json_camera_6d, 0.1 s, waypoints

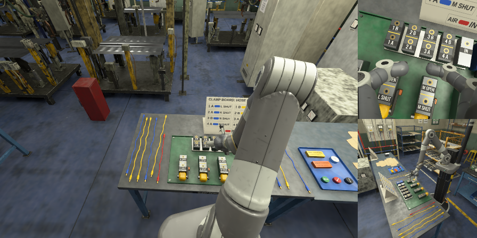R 234 144 974, -9 13 99, 99 -12 11, 28, tips 0 -27 158, 30 125 157, 0 24 160, -30 125 157. Base. Head -13 45. Camera 994, 0 -70 -71
{"arm": {"position": [0.234, 0.144, 0.974], "rotation": [-0.128, -0.985, 0.113, 0.988, -0.116, 0.106], "gripper": 0.028, "thumb": [0.000, -0.027, 0.158], "index": [0.030, 0.125, 0.157], "middle": [0.000, 0.024, 0.160], "ring": [-0.030, 0.125, 0.157]}, "base": [0.000, 0.000, 0.000], "head": [-0.225, 0.789]}

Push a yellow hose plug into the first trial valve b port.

{"arm": {"position": [0.195, 0.160, 0.948], "rotation": [-0.219, -0.974, 0.064, 0.958, -0.202, 0.203], "gripper": 0.028, "thumb": [0.000, -0.027, 0.158], "index": [0.030, 0.125, 0.157], "middle": [0.000, 0.026, 0.160], "ring": [-0.030, 0.125, 0.157]}, "base": [0.000, 0.000, 0.000], "head": [-0.225, 0.789]}
